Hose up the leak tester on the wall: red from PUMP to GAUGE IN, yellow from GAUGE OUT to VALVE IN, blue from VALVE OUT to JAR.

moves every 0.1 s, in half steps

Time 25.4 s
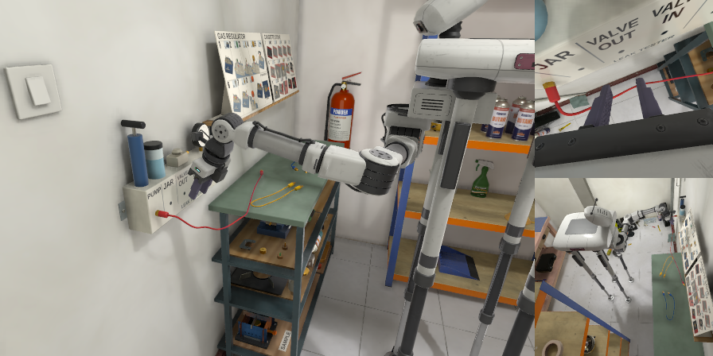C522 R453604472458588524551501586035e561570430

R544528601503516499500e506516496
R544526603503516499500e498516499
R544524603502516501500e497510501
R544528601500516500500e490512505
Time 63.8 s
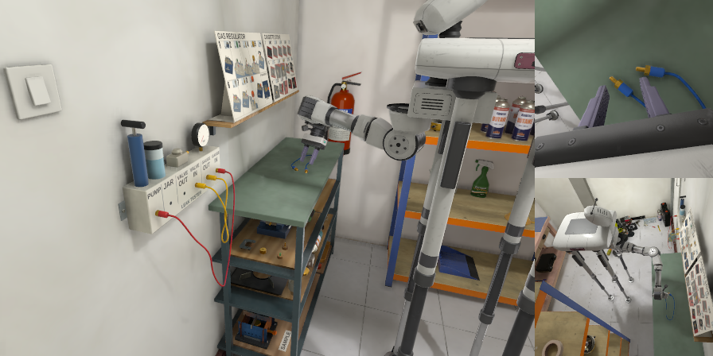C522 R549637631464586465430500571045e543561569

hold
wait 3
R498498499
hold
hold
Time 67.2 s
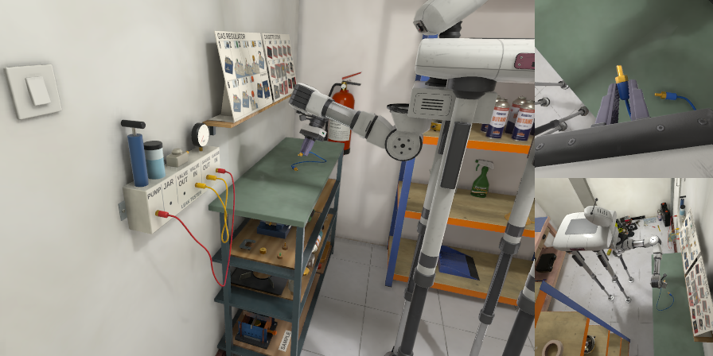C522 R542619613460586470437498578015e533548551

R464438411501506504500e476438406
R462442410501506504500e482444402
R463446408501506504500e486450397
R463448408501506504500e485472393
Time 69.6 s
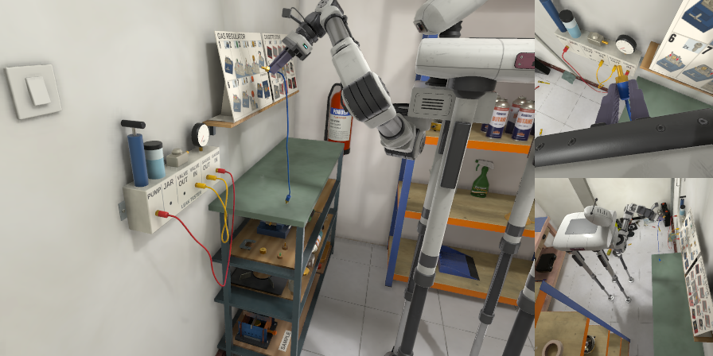C522 R503521520429570498480482596015e556531447

R478436443496512505500
R477462441495512502500e527510472
R476486436495514502500e544512461
R476504432495514502500e536528458
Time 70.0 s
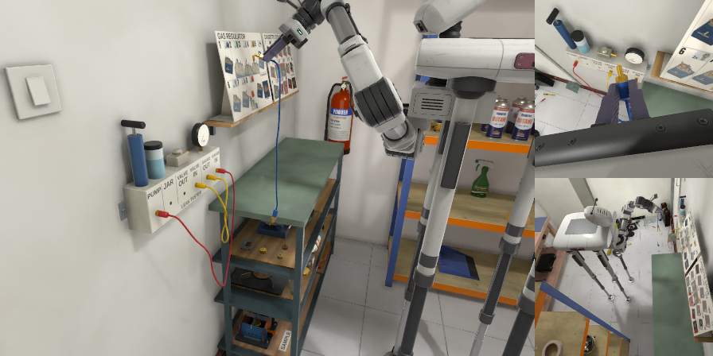C522 R498514509427569502488484598015e562533442

R473518427496514501500e523546459
R471540428495514496500e526550458
R473566428494512494500e528560457
R476582432494510494500e522570461
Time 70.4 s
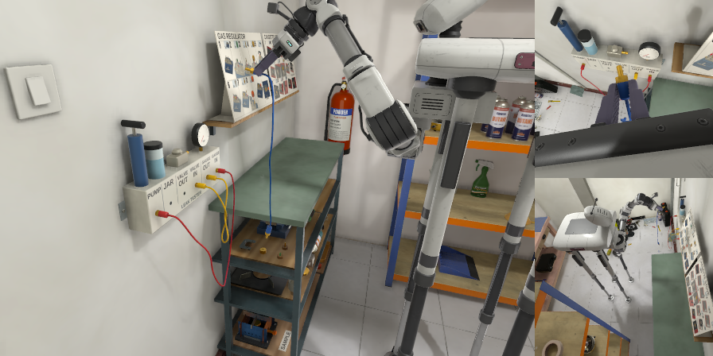C522 R492525491430571507499489599015e567543433

R476590436495510492500e519574466
R473592439493512491500e516574472
R470592442493512491500e514570478
R464592447495512492500e510566484
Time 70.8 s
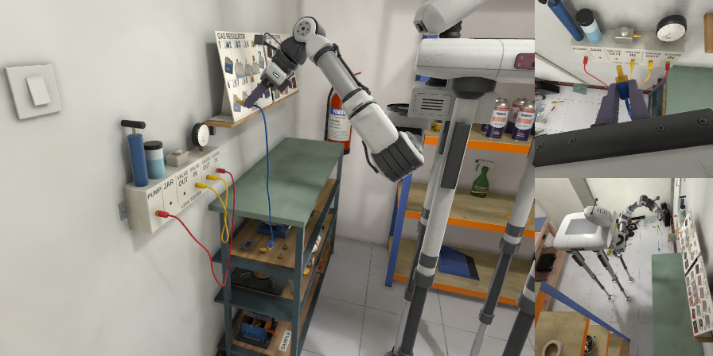C522 R486544479435575510507493600015e571559426

R457592453495510492500
R453594460495510492500
R450594467495512492500
R447596475495512492500e490546503
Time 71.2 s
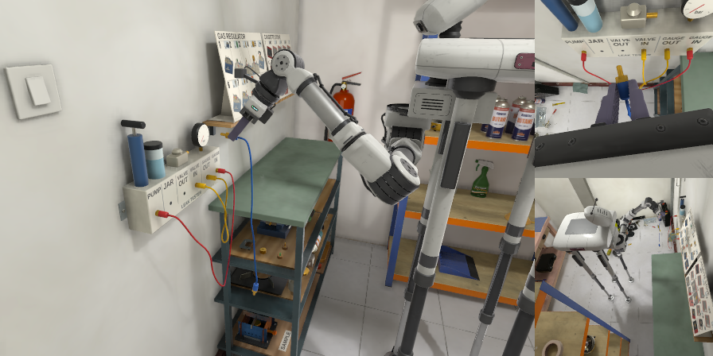C522 R475564471441580512515496599015e570573425

R447596483495512492500e487540508
R446596491495512492500e481538510
R449598501495512492500e475540516
R451604506495512490500e474544518
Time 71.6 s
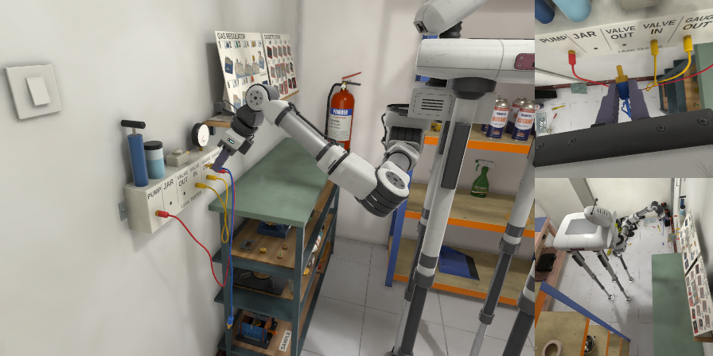C522 R464585469447584514524499597015e567582428

R453600513495514490500e472532520
R457596514495512492500e472528520
R459580515496512492500
R465556515498508495500
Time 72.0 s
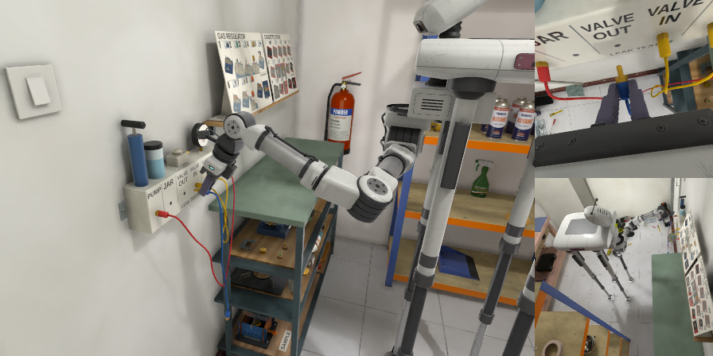C522 R455604472454587517533499594015e560588432

R475532510499504497500
R485510505
R493500502
hold
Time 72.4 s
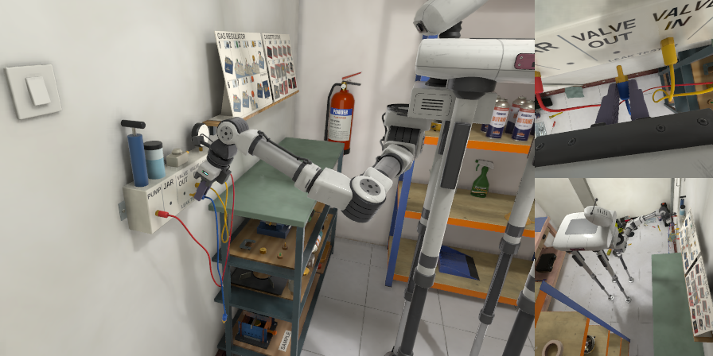C522 R452607474455588517534500594015e557589434

hold
hold
hold
R497500501
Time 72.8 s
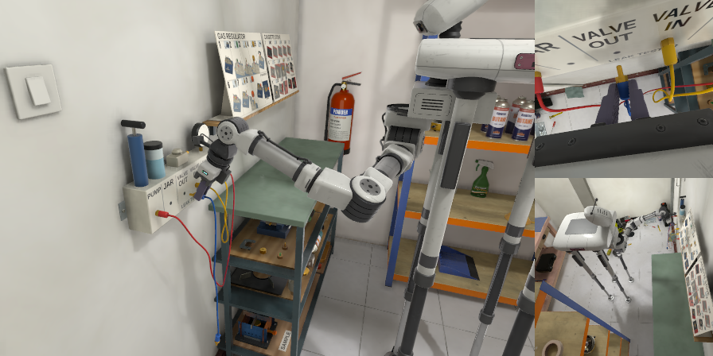C522 R452607473455588517534500594015e557589434

hold
hold
hold
hold
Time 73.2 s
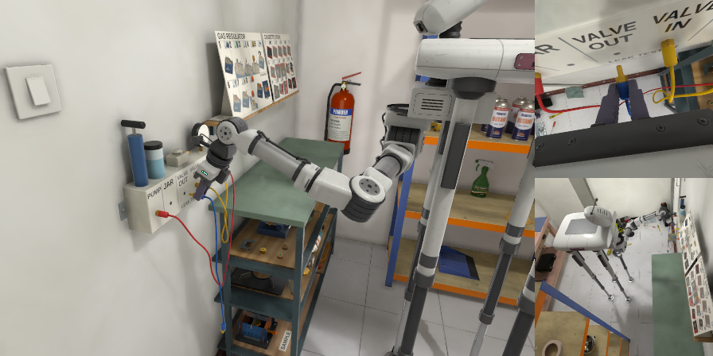C522 R451607474455588517534500594015e557589435

hold
hold
hold
hold
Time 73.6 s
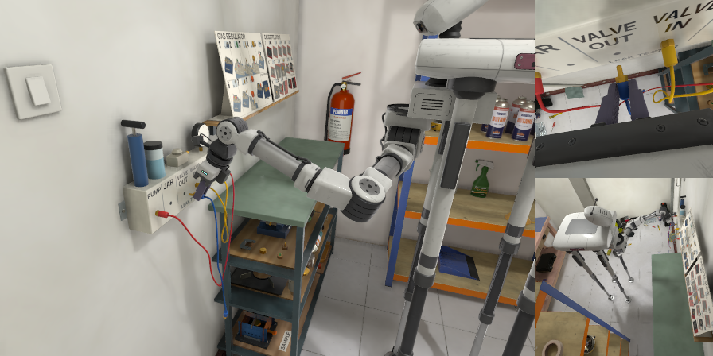C522 R452607474455588517534500594015e557589434

hold
hold
hold
hold
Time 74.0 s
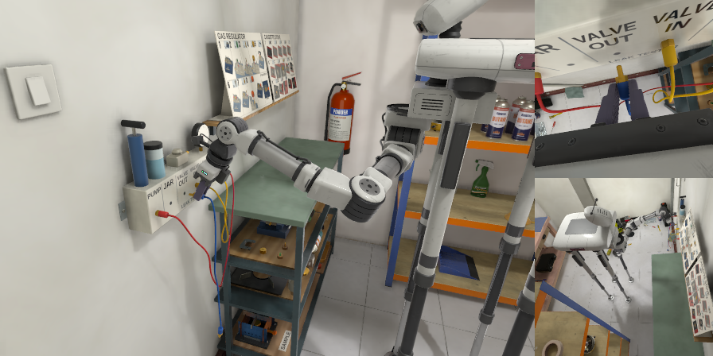C522 R452607474455588517534500594015e557589434

hold
hold
hold
hold
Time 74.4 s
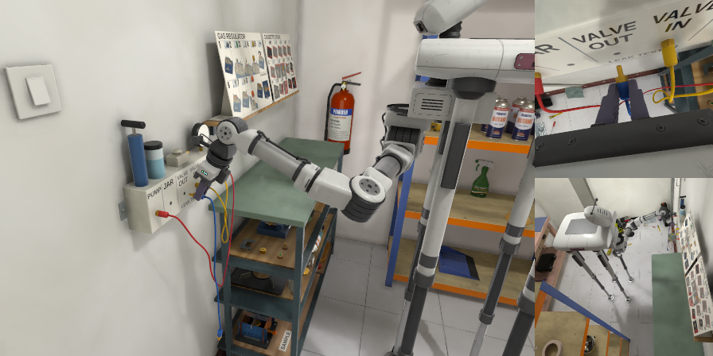C522 R451607474455588517534500594015e557589434

hold
hold
hold
hold
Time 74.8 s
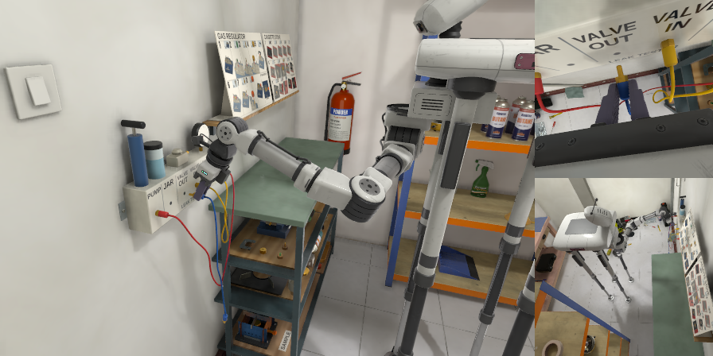C522 R452607474455588517534500594015e557589434

hold
hold
hold
hold
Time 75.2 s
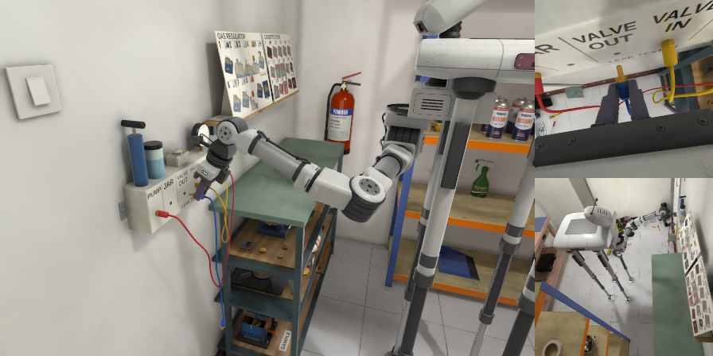C522 R451607474455588517534500594015e557589434

hold
hold
hold
hold
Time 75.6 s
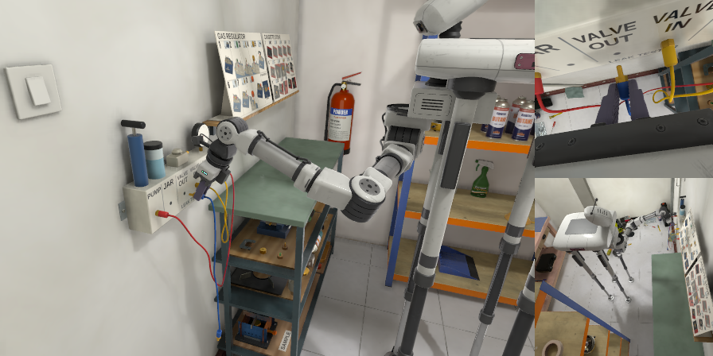C522 R451607474455588517534500594015e557589434

R495498502
R488498504501502503500
R485500505
R485500505
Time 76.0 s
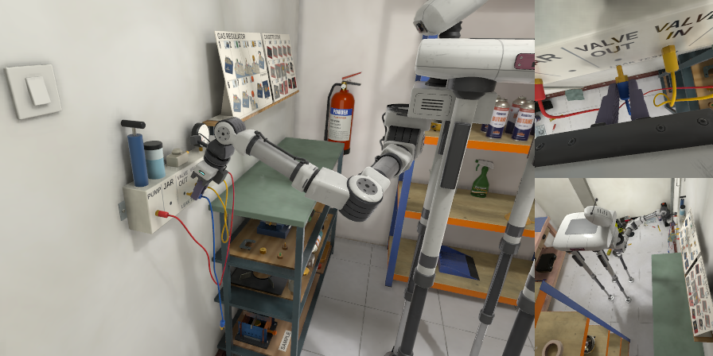C522 R450607474454587517535500594015e556589435

R485500505
R485500505
R485500505
R485500505
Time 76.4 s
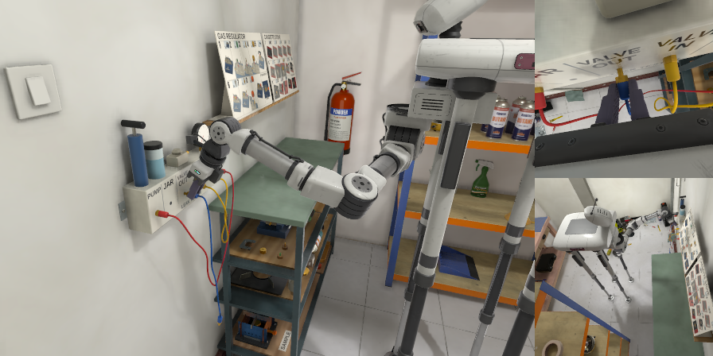C522 R446607476455587518535499594015e553588437

hold
hold
hold
hold
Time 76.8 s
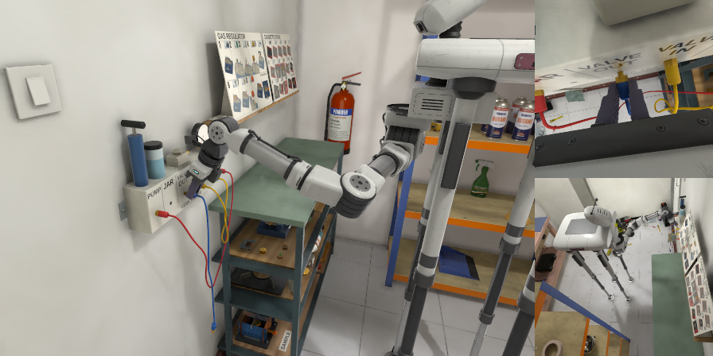C522 R446607476455587517535500594015e552588438

hold
R490500503501498503500
R483502505501498504500
R479502505501500504500
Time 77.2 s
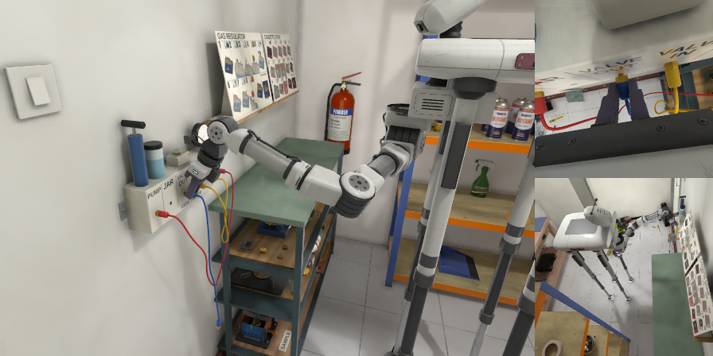C522 R445607476454587517535500594015e552588438

R476502506
R476502506e491494507
R476504508502498507500e494496504
Re497502503
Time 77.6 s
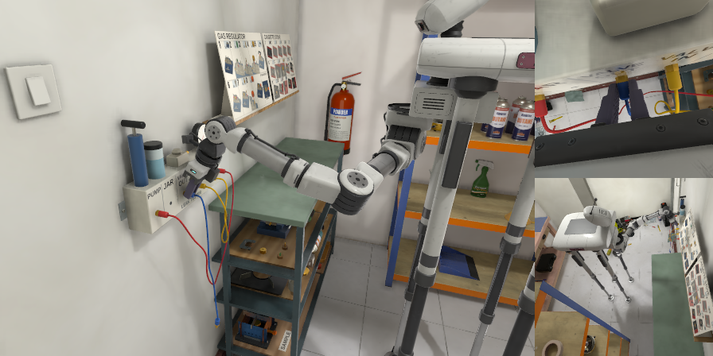C522 R444607477455588518535499594015e551587439

hold
hold
R476504506
R486502503500498506500
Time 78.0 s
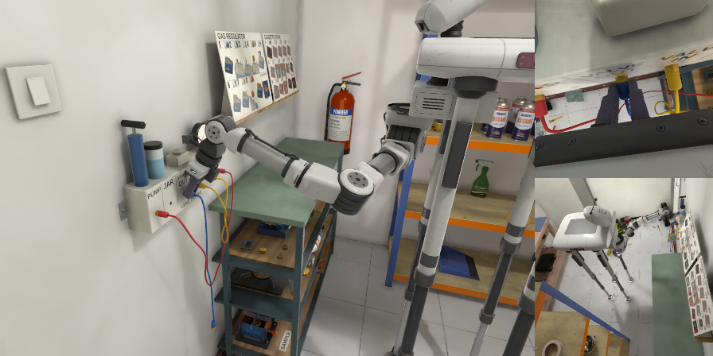C522 R444607477455588518535499594015e551587439

R496500501501500504500
R498500499501500503500
R501500498
hold
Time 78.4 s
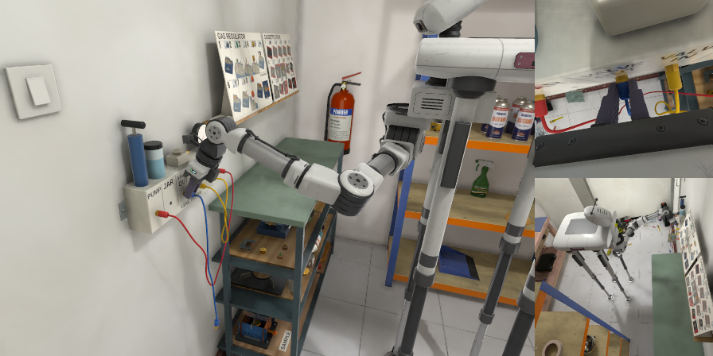C522 R444607477454587518535499594015e551587439

hold
hold
R501498498500500500516
hold
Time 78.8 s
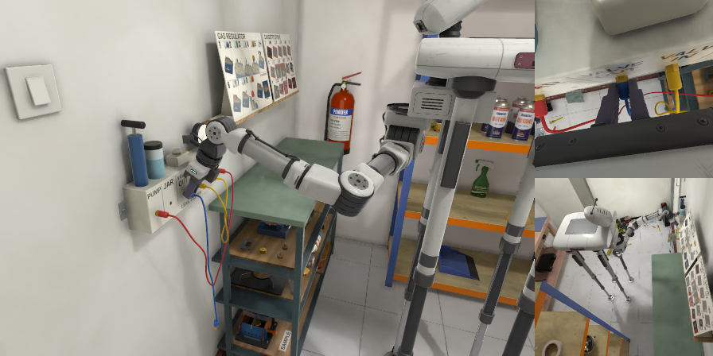C522 R444607477454587518535499594015e551587438

hold
hold
R502500501
hold
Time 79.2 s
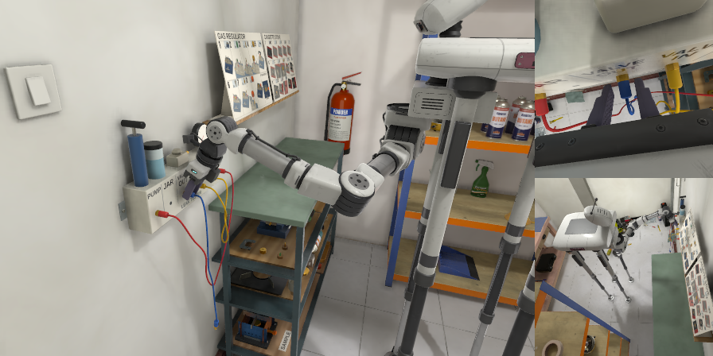C522 R444607476454587518535499594031e552587438

R507490498498502499515
R522468491497506497500
R536460488496514494500
R543468486491524488500
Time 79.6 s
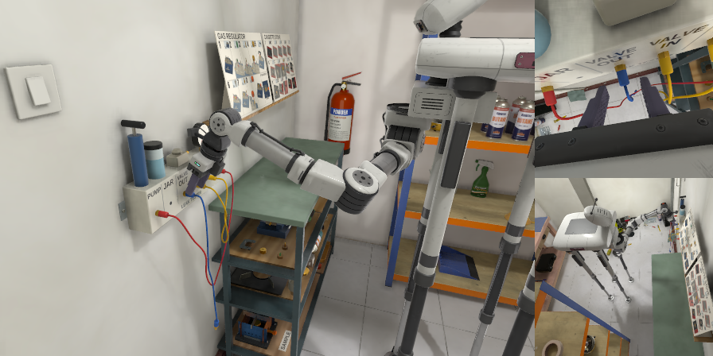C522 R450601474458589518542501591046e553585437

R548484485488530485500
R553500483488532487500e519482483
R555514482488534487500
R558522481485534488500
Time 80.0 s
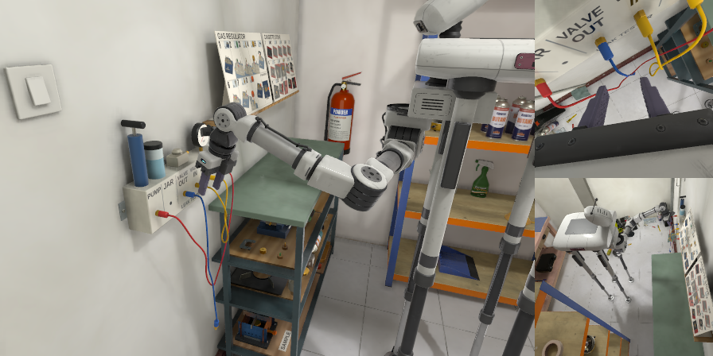C522 R459601471470593518560504580046e556581434

R560528481483534488500
R562530480483534489500
R561528479484532492500e533502480
R558528481484532492500e535502481
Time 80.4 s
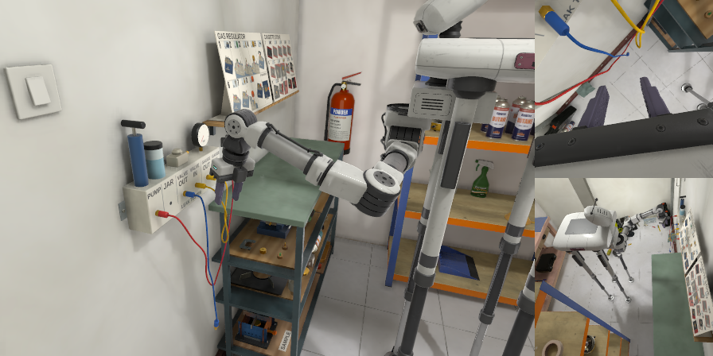C522 R472607467480597513578508562046e563583430

R555528482481534493500e531504484
R550532484481534493500e534500482
R544534484482532496500e537480479
R540536485482532498500e537478481
